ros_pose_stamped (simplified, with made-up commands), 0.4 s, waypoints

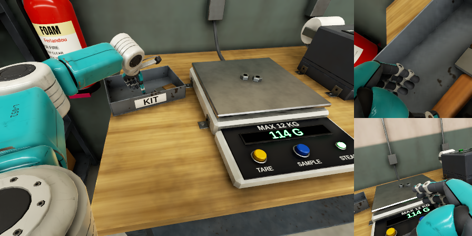R 312 -63 188, -11 94 -33, 95 19 23, 63, tips 10 -8 81, 14 69 82, 3 70 83, -8 70 80, -19 69 68. L 342 471 44, 15 -13 -98, -25 -96 9, 35, tips 10 -9 82, 14 -54 83, 3 -54 83, -8 -54 80, -18 -55 72. Head 46 42. Camera 106 61 335, 51 53 -68, 72 -70 0
right_pose: {position: {x: 0.3118, y: -0.0632, z: 0.1882}, orientation: {x: -0.463, y: -0.671, z: -0.434, w: 0.384}}
right_gripper: {position: 0.0634}
right_thumb: {thumb_x: 0.0098, thumb_y: -0.0076, thumb_z: 0.0813}
right_index: {index_x: 0.0139, index_y: 0.0694, index_z: 0.0821}
right_middle: {middle_x: 0.0026, middle_y: 0.0698, middle_z: 0.0827}
right_ring: {ring_x: -0.0083, ring_y: 0.0701, ring_z: 0.0803}
right_little: {little_x: -0.0186, little_y: 0.0686, little_z: 0.0676}
left_pose: {position: {x: 0.3420, y: 0.4706, z: 0.0441}, orientation: {x: 0.987, y: -0.124, z: 0.085, w: 0.054}}
left_gripper: {position: 0.0352}
left_thumb: {thumb_x: 0.0096, thumb_y: -0.0085, thumb_z: 0.0824}
left_index: {index_x: 0.0139, index_y: -0.0537, index_z: 0.0830}
left_middle: {middle_x: 0.0028, middle_y: -0.0536, middle_z: 0.0826}
left_ring: {ring_x: -0.0080, ring_y: -0.0536, ring_z: 0.0803}
left_little: {little_x: -0.0180, little_y: -0.0550, little_z: 0.0720}
head: {pan: 0.800, tilt: 0.742}

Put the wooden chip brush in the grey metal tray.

right_pose: {position: {x: 0.3116, y: -0.0633, z: 0.1882}, orientation: {x: -0.463, y: -0.671, z: -0.434, w: 0.384}}
left_pose: {position: {x: 0.3603, y: 0.4541, z: 0.0377}, orientation: {x: 0.995, y: -0.061, z: 0.048, w: 0.055}}
left_gripper: {position: 0.0348}
left_thumb: {thumb_x: 0.0096, thumb_y: -0.0078, thumb_z: 0.0821}
left_index: {index_x: 0.0139, index_y: -0.0538, index_z: 0.0830}
left_middle: {middle_x: 0.0028, middle_y: -0.0537, middle_z: 0.0825}
left_ring: {ring_x: -0.0080, ring_y: -0.0530, ring_z: 0.0802}
left_little: {little_x: -0.0180, little_y: -0.0552, little_z: 0.0719}
